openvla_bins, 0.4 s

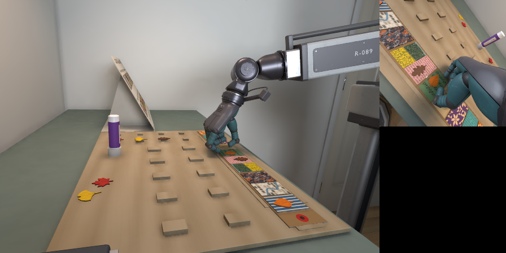R 99 69 636, 17 92 36, -85 32 -41, 13, tips 17 25 104, 17 70 106, 6 37 86, -8 32 78, -18 33 71. Base. Camera 1100, 5 -97 -26

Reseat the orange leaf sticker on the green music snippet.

125 126 126 128 128 128 36 128 128 128 128 128 128 128 128 128 128 128 128 128 128 128 128 128 128
